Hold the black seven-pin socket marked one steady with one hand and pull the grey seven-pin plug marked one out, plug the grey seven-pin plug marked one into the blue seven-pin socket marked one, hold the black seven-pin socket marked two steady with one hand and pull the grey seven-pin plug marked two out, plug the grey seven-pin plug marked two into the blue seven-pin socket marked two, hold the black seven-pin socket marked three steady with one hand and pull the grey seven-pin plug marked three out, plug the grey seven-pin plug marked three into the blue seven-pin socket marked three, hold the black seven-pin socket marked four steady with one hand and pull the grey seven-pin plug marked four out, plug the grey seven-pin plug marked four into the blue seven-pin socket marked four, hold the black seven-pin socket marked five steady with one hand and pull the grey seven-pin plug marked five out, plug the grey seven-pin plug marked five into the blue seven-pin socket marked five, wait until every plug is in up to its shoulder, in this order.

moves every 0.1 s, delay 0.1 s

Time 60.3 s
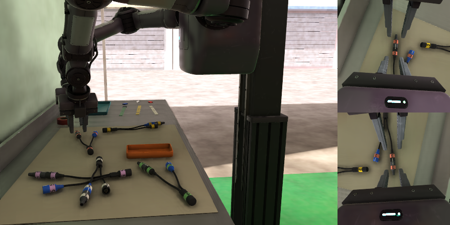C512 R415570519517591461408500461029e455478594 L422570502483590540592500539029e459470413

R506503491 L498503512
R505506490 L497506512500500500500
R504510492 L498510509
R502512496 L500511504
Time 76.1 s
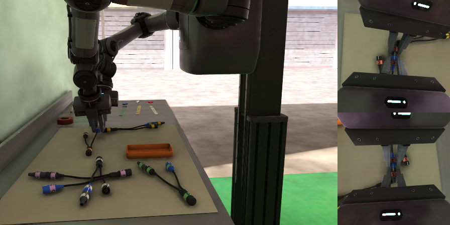C512 R436572517497590457400493493015e469482609 L437572510503589545600493506016e457471419

R508502494 L508502494
R505504496 L506504496
R503506498 L503506498
R501507500 L502507499
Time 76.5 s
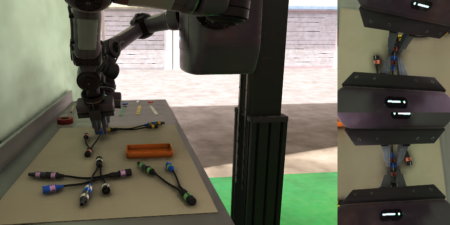C512 R439573515497590457400493493015e468483608 L439573508503589545600493507016e458471417

R501505500 L501506499
R501503499500500500514 L501503499500500500515
R501501499500500500508 L502502499500500500506
L501501500
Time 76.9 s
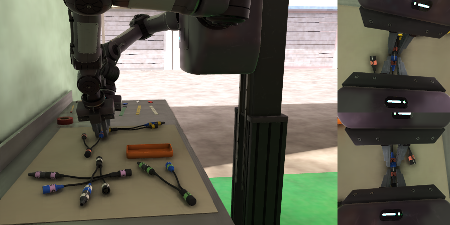C512 R439576514497590457400493493015e468484608 L440576508504589545600493506016e458473417

hold
R501500501
hold
hold
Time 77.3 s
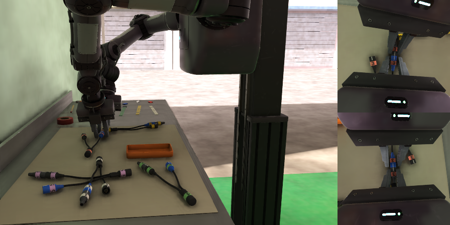C512 R439576515497590457400493493015e468484608 L440576508504589545600493506022e457473417

hold
hold
hold
R501498498 L501498499
